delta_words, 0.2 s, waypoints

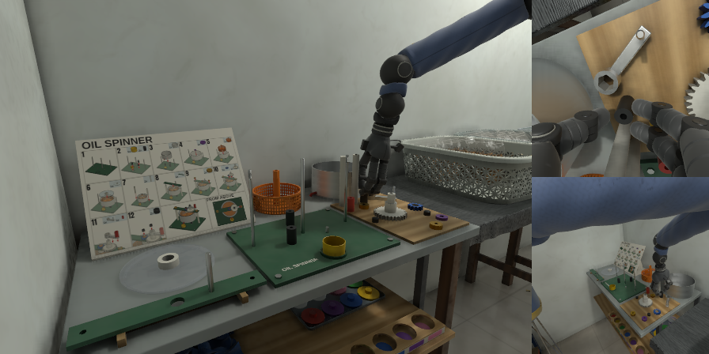R 309 293 949, -19 97 15, 9 17 -98, 25, tips 0 -24 176, 15 23 178, -15 23 178. Base. Camera 353, -1 25 97, 100 4 0

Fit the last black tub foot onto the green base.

R down 11 near 1 tipaway 0 close 8t500504500i500496500m500495500 B500500500
